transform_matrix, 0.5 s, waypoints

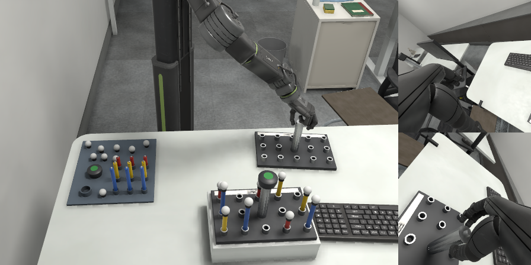R 516 -223 126, 0 0 -100, 99 15 0, 39, tips 12 14 104, 20 65 105, 5 65 105, -8 34 55, -18 33 50. L 565 -68 613, 0 0 -100, -100 0 0, 81, tips 13 10 103, 18 -89 104, 3 -90 105, -11 -90 102, -24 -88 86. Base. Camera 677 -1301 957, -35 68 -64, 89 46 1
right matrix: -0.152 0.988 -0.003 0.516 0.988 0.152 -0.001 -0.223 0.000 -0.003 -1.000 0.126; gripper: 0.039; thumb: 0.012 0.014 0.104; index: 0.020 0.065 0.105; middle: 0.005 0.065 0.105; ring: -0.008 0.034 0.055; little: -0.018 0.033 0.050
left matrix: 0.001 -1.000 -0.003 0.565 -1.000 -0.001 0.003 -0.068 -0.003 0.003 -1.000 0.613; gripper: 0.081; thumb: 0.013 0.010 0.103; index: 0.018 -0.089 0.104; middle: 0.003 -0.090 0.105; ring: -0.011 -0.090 0.102; little: -0.024 -0.088 0.086
base: 0.000 0.000 0.000

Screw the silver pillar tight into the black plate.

right matrix: -0.567 0.824 -0.006 0.513 0.824 0.567 -0.002 -0.224 0.002 -0.006 -1.000 0.125; gripper: 0.038; thumb: 0.012 0.013 0.104
left matrix: 0.001 -1.000 -0.003 0.565 -1.000 -0.001 0.003 -0.067 -0.003 0.003 -1.000 0.613
